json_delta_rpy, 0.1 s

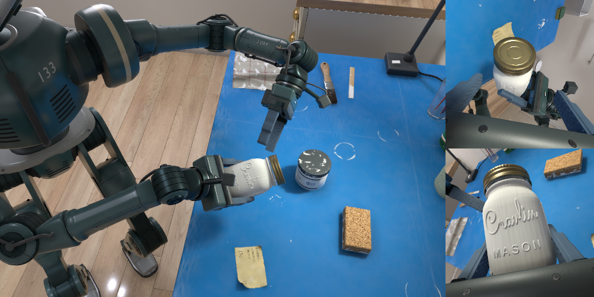R 416 326 910, 7 83 -56, 87 -32 -37, 76. L 404 402 982, 39 -73 -56, 27 -50 83, 110. Camera 811 -20 1668, -51 37 -77, 59 81 0

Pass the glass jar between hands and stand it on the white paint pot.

{"right": {"position": {"x": 0.8, "y": 2.5, "z": 4.4}, "rotation": {"roll": 1.3, "pitch": 0.8, "yaw": -0.4}, "grip": 0.60}}
